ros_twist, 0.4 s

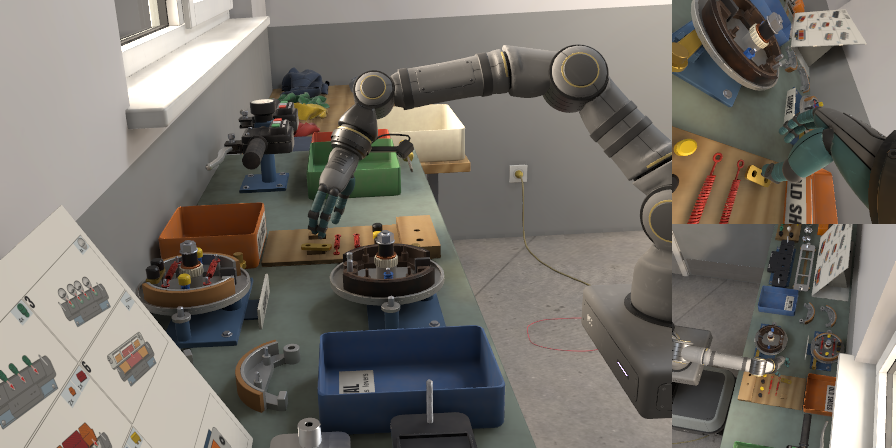R 600 -35 70, 25 -11 -96, 43 90 1, 46, tips 13 12 105, 20 73 106, 5 69 105. Base. Camera 553 1071 463, 3 -94 -34, -100 -1 -5

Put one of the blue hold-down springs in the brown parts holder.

twist: {linear: {x: -0.055, y: 0.069, z: 0.027}, angular: {x: 0.10, y: 0.09, z: -0.61}}
gripper: {position: 0.020}
thumb: {thumb_x: 0.000, thumb_y: 0.012, thumb_z: 0.000}
index: {index_x: 0.000, index_y: -0.036, index_z: 0.000}
middle: {middle_x: 0.000, middle_y: -0.025, middle_z: 0.000}
cmd_vel: {linear: {x: 0.000, y: 0.000}, angular: {z: 0.000}}
